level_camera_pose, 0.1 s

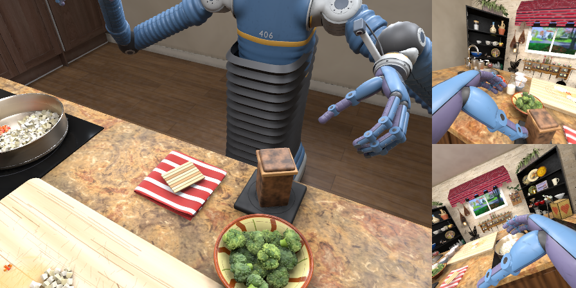R -388 280 993, 45 28 -85, -82 -24 -51, 116, tips 15 -27 139, 23 111 142, 6 111 142, -11 111 137. L 220 365 447, -75 57 -34, -25 23 94, 98, tips 15 16 141, 23 -98 142, 6 -98 142, -10 -99 138. Camera 553, -2 66 75, 100 2 0
R403570498545528415418476449116t500500500i500500500m500500500r500500500 L555591362425557466475523594098t500500500i500500500m500500500r500500500

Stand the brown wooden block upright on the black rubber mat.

done
